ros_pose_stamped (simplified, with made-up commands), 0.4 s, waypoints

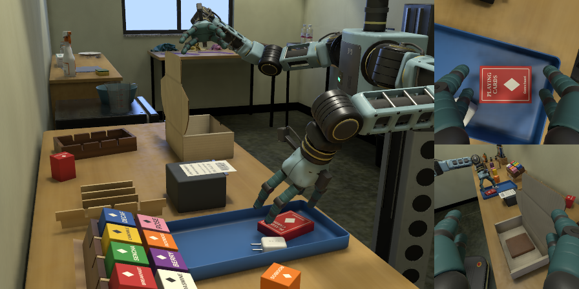R 544 -139 1111, -3 95 -31, 99 -2 -13, 112, tips 19 -66 131, 19 66 131, -19 66 131, -19 -66 131. L 370 523 863, 27 -38 -88, -81 -58 1, 95, tips 19 55 132, 19 -56 132, -19 -56 132, -19 56 132. Base. Camera 518 1327 1234, -1 -95 -30, -100 1 1
right_pose: {position: {x: 0.5445, y: -0.1391, z: 1.1112}, orientation: {x: -0.604, y: -0.539, z: -0.378, w: 0.449}}
right_gripper: {position: 0.1117}
right_thumb: {thumb_x: 0.0186, thumb_y: -0.0658, thumb_z: 0.1312}
right_index: {index_x: 0.0186, index_y: 0.0657, index_z: 0.1312}
right_middle: {middle_x: -0.0186, middle_y: 0.0657, middle_z: 0.1312}
right_ring: {ring_x: -0.0186, ring_y: -0.0657, ring_z: 0.1312}
left_pose: {position: {x: 0.3699, y: 0.5232, z: 0.8631}, orientation: {x: 0.864, y: -0.443, z: 0.212, w: 0.114}}
left_gripper: {position: 0.0953}
left_thumb: {thumb_x: 0.0186, thumb_y: 0.0551, thumb_z: 0.1317}
left_index: {index_x: 0.0186, index_y: -0.0564, index_z: 0.1317}
left_middle: {middle_x: -0.0186, middle_y: -0.0564, middle_z: 0.1320}
left_ring: {ring_x: -0.0186, ring_y: 0.0557, ring_z: 0.1319}
base: {forward: 0.0000, left: 0.0000, turn_left: 0.000}

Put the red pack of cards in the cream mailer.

right_pose: {position: {x: 0.5449, y: -0.1390, z: 1.1110}, orientation: {x: -0.604, y: -0.538, z: -0.379, w: 0.449}}
left_pose: {position: {x: 0.3748, y: 0.5152, z: 0.8317}, orientation: {x: 0.863, y: -0.443, z: 0.213, w: 0.113}}
left_gripper: {position: 0.0807}
left_thumb: {thumb_x: 0.0186, thumb_y: 0.0479, thumb_z: 0.1315}
left_index: {index_x: 0.0186, index_y: -0.0464, index_z: 0.1315}
left_middle: {middle_x: -0.0186, middle_y: -0.0467, middle_z: 0.1318}
left_ring: {ring_x: -0.0186, ring_y: 0.0466, ring_z: 0.1317}
